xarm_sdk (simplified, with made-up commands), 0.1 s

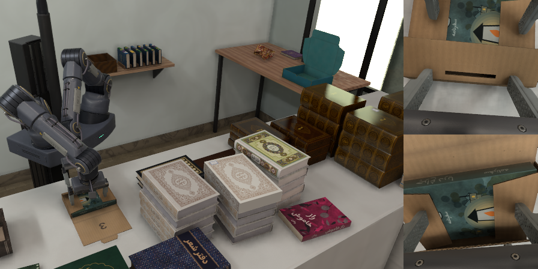R 465 -348 799, -27 19 -94, -57 -82 0, 110. L 391 -298 799, 43 -26 -86, -51 -86 0, 95. Base. Camera 1304 -1157 1717, -37 79 -49, 89 45 5
right.set_servo_cartesian([464.6, -347.9, 798.6, 180.0, 19.2, -34.8])
right.set_gripper_position(849)
left.set_servo_cartesian([391.2, -298.3, 799.4, 179.8, -30.2, -30.5])
left.set_gripper_position(733)
base.move(0.0, 0.0, 0.0)

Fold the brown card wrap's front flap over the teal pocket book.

right.set_servo_cartesian([461.1, -346.5, 792.8, 180.5, 20.0, -35.4])
right.set_gripper_position(850)
left.set_servo_cartesian([392.8, -298.9, 793.8, 179.9, -30.0, -30.5])
base.move(0.1, 0.1, 0.0)
